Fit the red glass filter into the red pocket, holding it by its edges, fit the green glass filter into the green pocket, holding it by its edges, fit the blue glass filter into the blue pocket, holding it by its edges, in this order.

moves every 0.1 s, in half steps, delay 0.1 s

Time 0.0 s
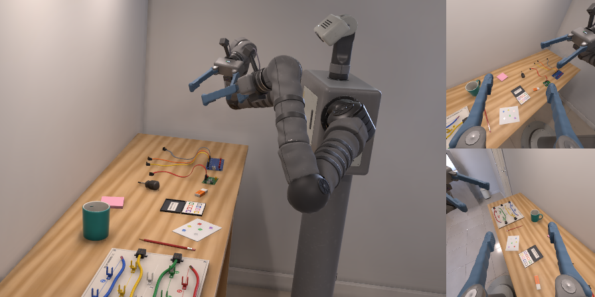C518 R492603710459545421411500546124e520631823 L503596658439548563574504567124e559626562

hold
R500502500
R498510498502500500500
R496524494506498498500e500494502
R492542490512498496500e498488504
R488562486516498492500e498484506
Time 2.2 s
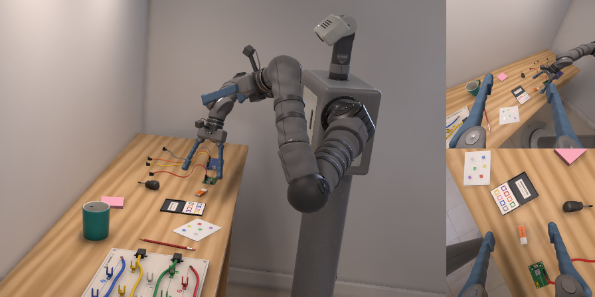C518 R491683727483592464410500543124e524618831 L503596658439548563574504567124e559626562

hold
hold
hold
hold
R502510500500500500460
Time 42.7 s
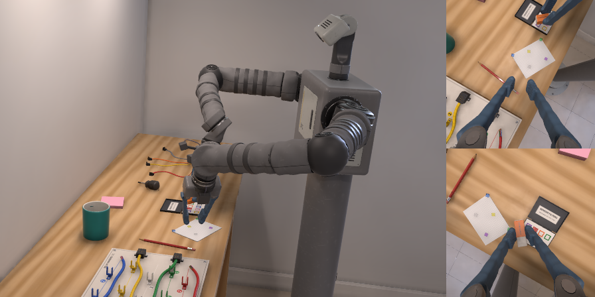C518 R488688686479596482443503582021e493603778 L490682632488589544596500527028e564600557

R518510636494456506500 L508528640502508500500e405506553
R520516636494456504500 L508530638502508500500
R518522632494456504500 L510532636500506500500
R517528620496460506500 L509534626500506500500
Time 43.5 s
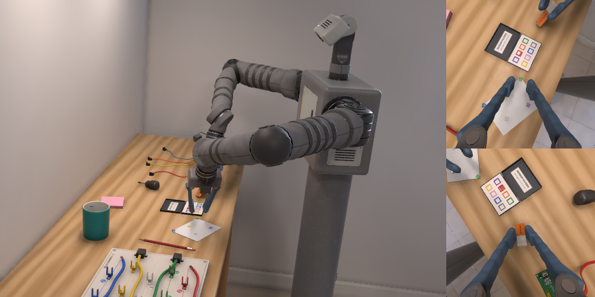C518 R493695726483593468413501549021e515604824 L492692674491589544598500521028e534604576

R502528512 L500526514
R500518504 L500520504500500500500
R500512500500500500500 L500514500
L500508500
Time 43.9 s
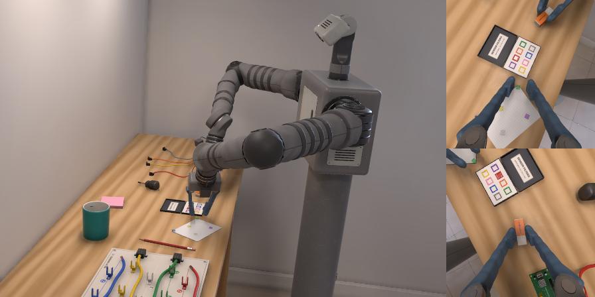C518 R493700729485593467410500543021e517607826 L493697678491589545598500519028e531607579

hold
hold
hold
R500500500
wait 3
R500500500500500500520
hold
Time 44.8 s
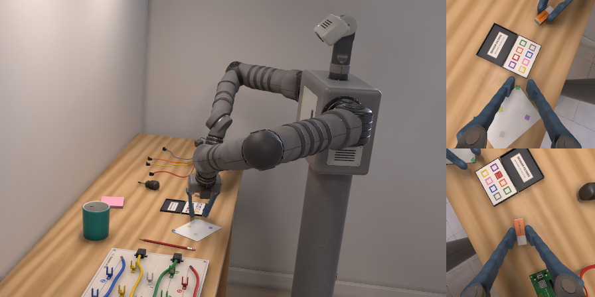C518 R493700729485593467410500543021e517607826 L493698678491589545598500520028e531607579

hold
hold
hold
hold
hold
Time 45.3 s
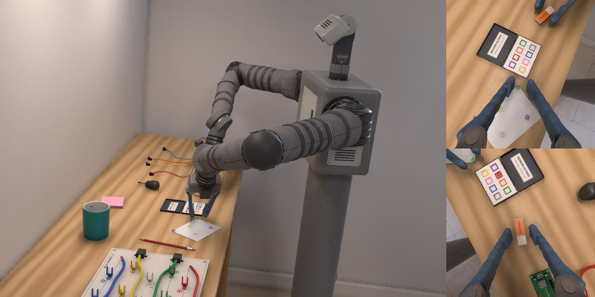C518 R493700729485593467410500543041e517607826 L493698678491589545598500520028e531607579

R498488502498504500500
R498470506498510502500
R493446522498518502500
R487428540498526502500
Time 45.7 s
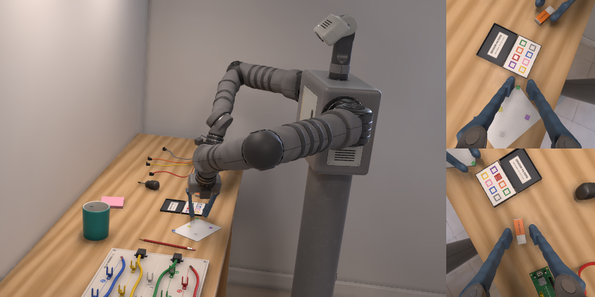C518 R493697730483593467411500546041e518606827 L493698678491589545598500520028e531607579

R478422563496530502500
R474426579496532502500
R470434589496532504500
R469442595496534504500
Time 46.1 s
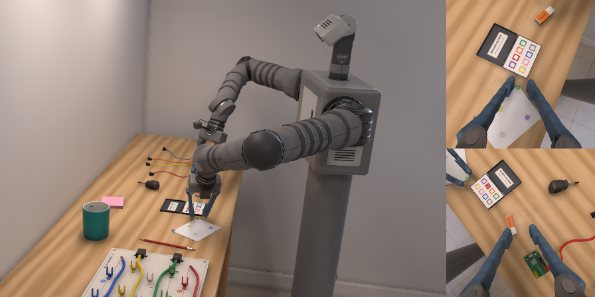C518 R489685740477592468420500560041e527602835 L493698678491589545598500520028e531607579

R469452593498532502500
R472462589498530502500
R476470573498524502500
R482480559498518502500
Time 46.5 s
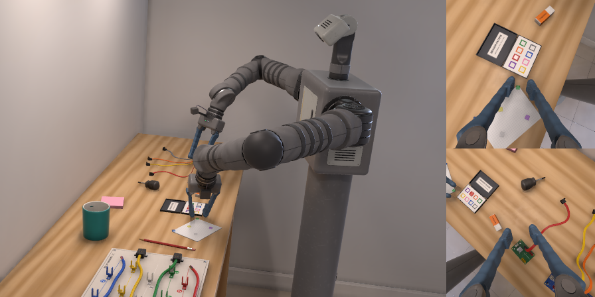C518 R485678753470591471430500572041e541601844 L493698678491589545598500520028e531607579

R487488536
R493494520500506500500
hold
hold
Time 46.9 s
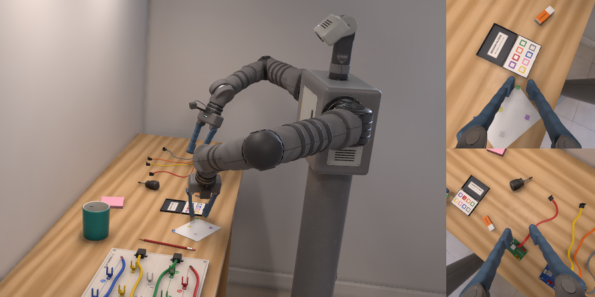C518 R482675760468591473436500577041e548602847 L493698678491589545598500520028e531607579

hold
hold
L496504502500500500485
L492506504500502500500
L490510506
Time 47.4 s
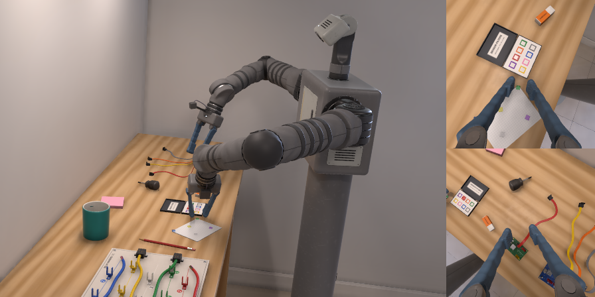C518 R482675761468591473437500577041e548602847 L492698678491589544598500520028e531607579

L494510504
L496510502
L498510500
L500508500
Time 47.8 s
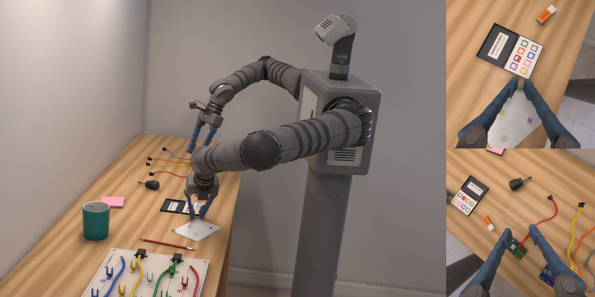C518 R482675761468591473437500577041e548602847 L491700678492589545598500519013e530608580

L500506500
L500506500
L500506500
hold
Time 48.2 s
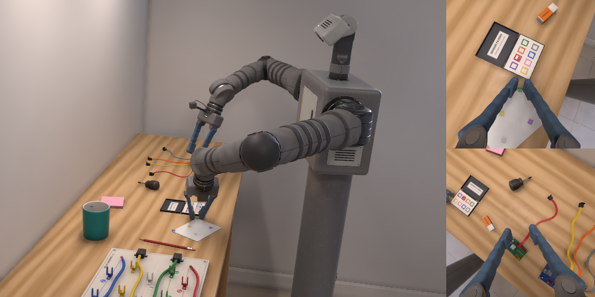C518 R482675761468591473437500577041e548602847 L491701679492589545598500519013e530609581

hold
L500504500500500500496
hold
hold
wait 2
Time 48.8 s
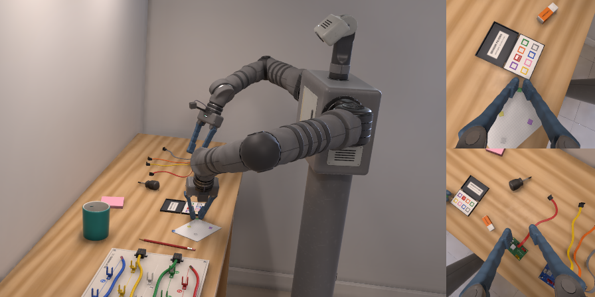C518 R482675761468591473437500577041e548602847 L491701679492589545598500519008e530609581

hold
L500502500
L500500500
hold
L500500500500500500504
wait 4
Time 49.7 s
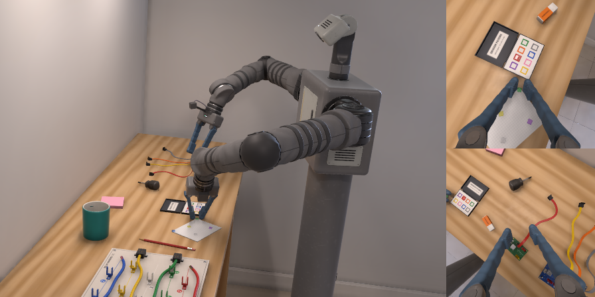C518 R482675761468591473437500577041e548602847 L491701678492589545598500519012e530609581

L500502502
L500504502
hold
L500504502500500500497
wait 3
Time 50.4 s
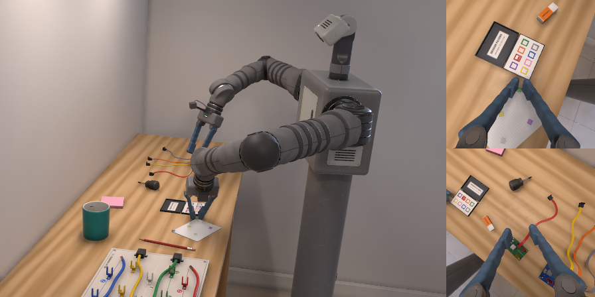C518 R482675761468591473437500577041e548602847 L491701679492589544598500519009e530609581

hold
hold
L500502500
L500500500
hold
L500500500500500500504
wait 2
L498502500
L500504500
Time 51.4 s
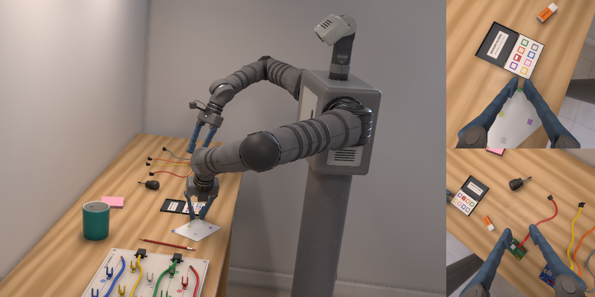C518 R482675761468591473437500577041e548602847 L491701679492589544598500519013e530609581

hold
L500504500500500500497
hold
L500504500500500500497
L500504500500500500505
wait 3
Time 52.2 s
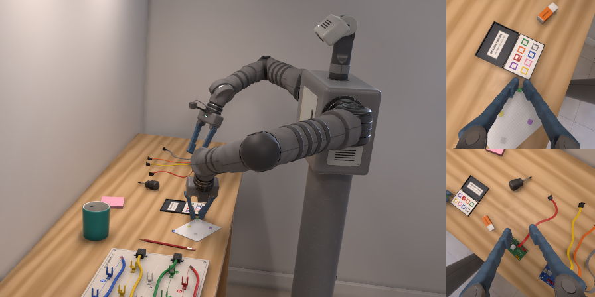C518 R482675761468591473437500577041e548602847 L491701679491589544598500519009e530609581

hold
hold
hold
L500502500
L500500500
hold
L500500500500500500510
L500500500500500500504
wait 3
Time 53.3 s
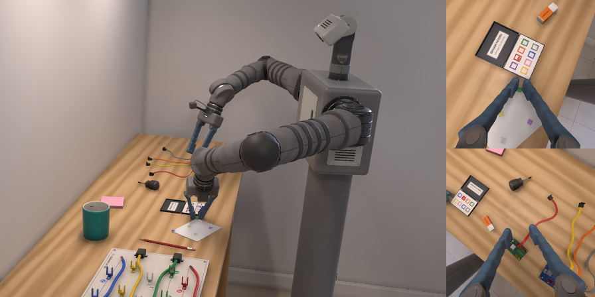C518 R482675761468591473437500577041e548602847 L491701679492589544598500519009e530609581

hold
hold
L500502500
L500504500
hold
L500504500500500500497
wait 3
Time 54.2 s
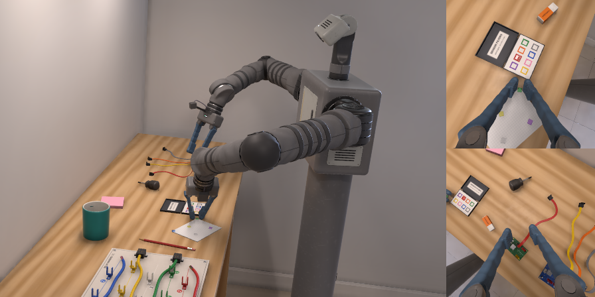C518 R482675761468591473437500577041e548602847 L491701679491589544598500519012e530609581

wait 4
L500500500
L500496500
L500490500
L500484498
